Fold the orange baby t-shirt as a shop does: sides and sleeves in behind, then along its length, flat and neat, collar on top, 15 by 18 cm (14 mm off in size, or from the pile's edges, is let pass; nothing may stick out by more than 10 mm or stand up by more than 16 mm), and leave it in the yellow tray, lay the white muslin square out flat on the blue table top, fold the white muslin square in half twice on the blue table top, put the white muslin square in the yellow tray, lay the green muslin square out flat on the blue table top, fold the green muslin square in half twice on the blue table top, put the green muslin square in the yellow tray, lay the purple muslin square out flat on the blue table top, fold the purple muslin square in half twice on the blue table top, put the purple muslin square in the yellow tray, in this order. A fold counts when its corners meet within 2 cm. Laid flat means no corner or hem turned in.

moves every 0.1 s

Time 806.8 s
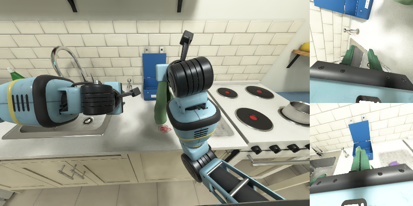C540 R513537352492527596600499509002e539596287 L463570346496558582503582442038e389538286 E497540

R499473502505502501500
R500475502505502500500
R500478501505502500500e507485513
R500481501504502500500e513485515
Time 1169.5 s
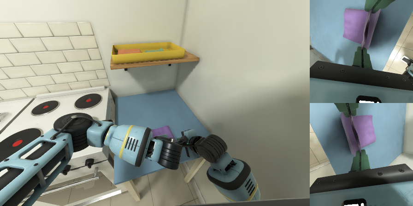C540 R532626326470577556479437575002e589625240 L508627320495584555523554419002e437570299 E497540

R493492525491500498500 L493492525489499498500
R493495526491500498500 L493495525489499498500
R493499526490500497500e481491537 L493499525488500497500
R493503525490500497500 L493503525488500497500
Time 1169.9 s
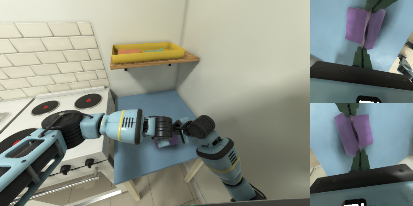C540 R529625336472584546477447582002e581622258 L506625329497591541525541412002e431568300 E497540

R492507524489500497500 L493507525488499498500
R493509523489500497500 L493510524489499498500
R494510522490500497500 L494511522490500497500
R494511520490500497500 L494512520491500497500e504501500
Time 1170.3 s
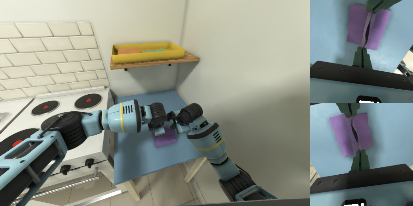C540 R526629347477592530475464590002e574616271 L503629341501597523527522406002e431569299 E497540

R495512518491500497500 L495513518492500498500
R495513517492500498500 L495513517493500498500
R496516515492500498500 L495516515493500498500
R496515514493500498500 L496515514494500498500
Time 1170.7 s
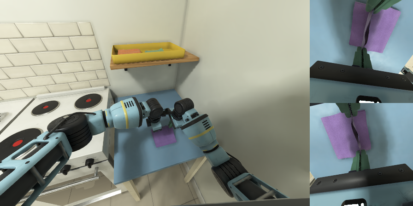C540 R524635354480596518473477594002e569610279 L501636348504599512527511404002e434571299 E497540

R497514512494500498500 L497516511495500499500
R497514510494500498500 L497514510496500499500
R498513508494500498500 L498513508497500499500
R498512506495500498500 L498512507497500499500
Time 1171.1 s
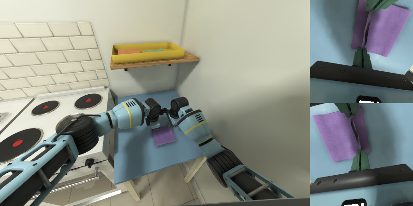C540 R523641358483598509473486595002e565605285 L499642352505600506527505404002e439573298 E497540

R498511505495500499500 L499511505497500499500
R499510503496500499500 L498510504498500499500
R500505502 L499506502
hold
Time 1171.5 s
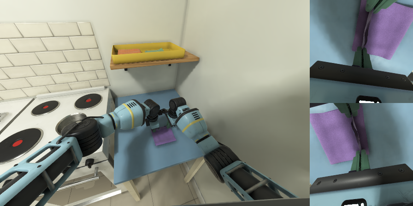C540 R522645360484599505473491596002e562603287 L499645353507600504527502404002e442575298 E497540

hold
R500500500
hold
R500501500499500500500 L500501500499500500500
R500502499 L500503500
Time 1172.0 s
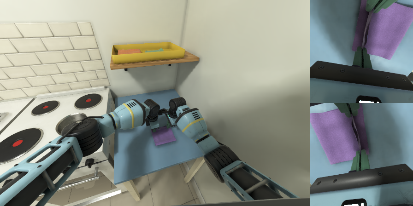C540 R523645360484599505473491596002e562603287 L499645354506600504527502404002e442575298 E497540

R500503499499500499500 L500504499
R501504499498500499500 L500504499
R500504499 L500504499499500500500
R500504499499500500500 L500504500
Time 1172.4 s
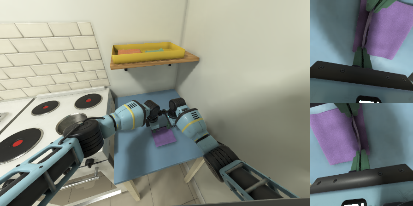C540 R523646359485599502473493596002e562602288 L499647353506600502527500404002e443576297 E497540

R501503499499500500500 L500504500
R501502499 L501503499
hold
hold
hold
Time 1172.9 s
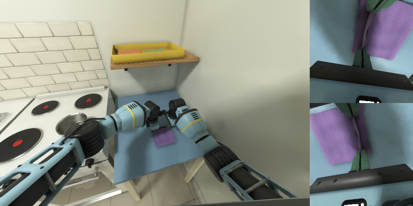C540 R523647359485599502473494596002e561602288 L499648353506600502527500404002e444577297 E497540

R500500501499500500510 L499500501499500500510
R499500503499500500513 L499500503499500500513
R498500504 L499500504
R499501504500500500509 L499500504500500500509
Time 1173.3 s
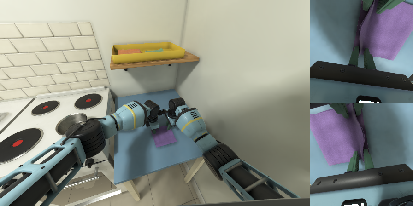C540 R522647360485599501473495596015e561601289 L499648354507600501527500404015e445576297 E497540

R499501504 L498500505
R499499505501500500505 L499500505501500500506
R499499504 L499500504
R499500504 L499500504500500500500
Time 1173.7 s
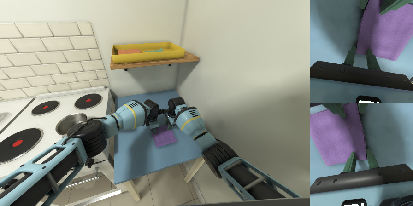C540 R522647362485599502473494596029e560600290 L498648356507600502527500404030e446576297 E497540

R498499503 L499498504
R499497502 L499496503
R500493501501500500500 L499493502
R500488502502500500500 L499489502
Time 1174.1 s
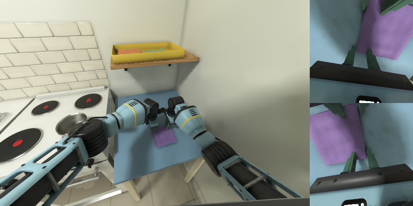C540 R522646363485599502473494596029e559599291 L498646357507600502527500404030e447575297 E497540

R500487502502500501500 L499487501
R499487501502500501500 L500487501
R500489500502500500500 L500489501
R500490501502500500500 L500490501
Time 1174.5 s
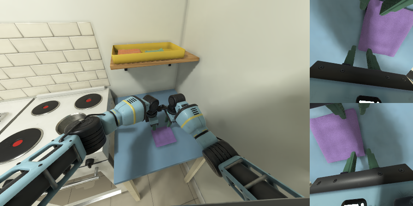C540 R522640363484599505473490596029e561599290 L498641358507600502527500404030e445573298 E497540

hold
R500498500 L500498500
hold
hold
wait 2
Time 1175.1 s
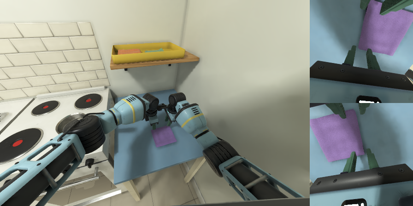C540 R522639363484599506473489596029e561599290 L498639358507600502527500404030e445572299 E497540

hold
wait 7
R501500496500500500503 L502499497502500500500
R502500491501500501504 L503499494505500500503
R504500487502500501500 L504499491508500500500e479499502
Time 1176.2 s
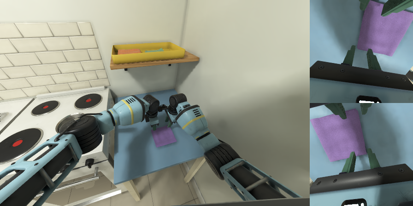C540 R522639361483598507473488596033e562601289 L499639356507600507527505404033e442573299 E497540

R505500485503500501504 L506499488509500500500
R505502482504500501500 L506499484509500501500
R506504481506500502503 L506501481509500502507
R505506482507500502500e511522475 L506505481509500502500
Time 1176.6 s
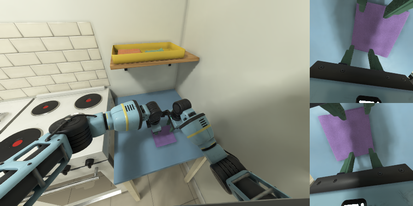C540 R525639353481597515473480594040e568609281 L501639349504598521527519406040e434573299 E497540

R505509485507500502500 L506509482507500501500
R502513490505500501500 L504513487505500501500
R502515495502500501504 L502515493503500501504
R501515498 L501516497
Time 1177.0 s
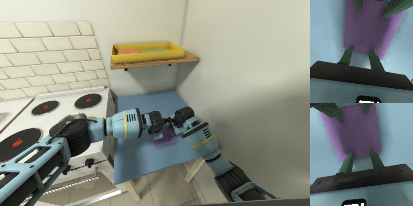C540 R526645349479596520474474593044e571615273 L503645344503596527526526407044e432576297 E497540

R501514498500500500500 L500514498
R500508499 L500509499
hold
hold
hold
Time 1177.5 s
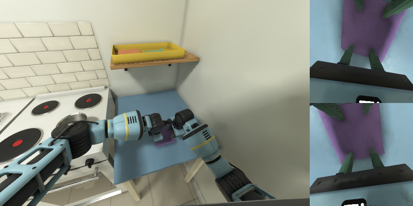C540 R526647349480596521474474593044e571616272 L503647344503596527527525407044e433577297 E497540

hold
R500501498501500500500 L501503497501500501500
R501501495502500501503 L502502494502500501503
R502500492503500501500 L502502492503500501500
R503500491503500501500 L502502491504500501503
